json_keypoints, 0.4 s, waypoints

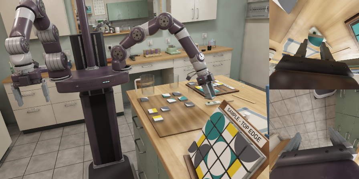R 424 -243 232, 0 0 -100, 0 100 0, 94. L 341 636 64, 34 22 -91, -56 83 -1, 45. Base. Camera 1226 29 515, -92 18 -35, 22 97 -9
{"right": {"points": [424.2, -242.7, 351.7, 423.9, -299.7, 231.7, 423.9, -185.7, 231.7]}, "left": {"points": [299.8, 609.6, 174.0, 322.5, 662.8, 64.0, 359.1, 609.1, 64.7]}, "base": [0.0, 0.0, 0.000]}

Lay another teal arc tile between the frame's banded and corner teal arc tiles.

{"right": {"points": [424.1, -242.6, 351.7, 424.0, -299.6, 231.7, 424.0, -185.6, 231.7]}, "left": {"points": [199.7, 684.7, 173.4, 200.8, 740.8, 63.3, 250.7, 709.3, 63.5]}, "base": [-0.1, 0.0, 0.000]}
